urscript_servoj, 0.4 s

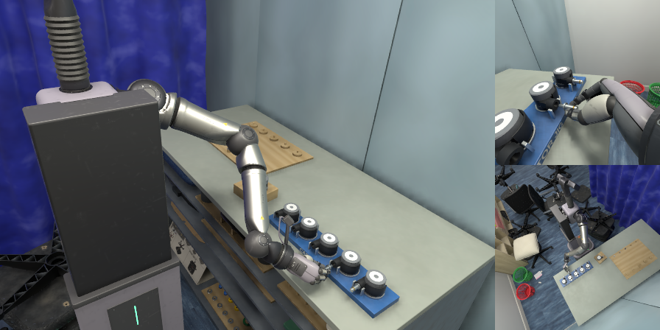R joints 134 120 -98 84 4 65 132, -373 -448 46, 0 -83 -56, -100 1 0, 1, tips 14 29 105, 14 47 106, 6 38 54, -9 36 48. Torso joints 800. Base. Camera -814 129 763, 70 -50 -51, -56 -83 4
servoj([2.3444, 2.0934, -1.7045, 1.4698, 0.0645, 1.1348, 2.3119])
rq_move(251)
set_thumb([0.014, 0.029, 0.105])
set_index([0.014, 0.047, 0.106])
set_middle([0.006, 0.038, 0.054])
set_ring([-0.009, 0.036, 0.048])
set_torso([0.800])
set_base([0.000, 0.000, 0.0000])

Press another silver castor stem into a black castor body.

servoj([2.3466, 2.0823, -1.7016, 1.4802, 0.0690, 1.1274, 2.3092])
rq_move(253)
set_thumb([0.015, 0.036, 0.103])
set_index([0.015, 0.039, 0.104])
set_base([0.000, 0.000, 0.0001])
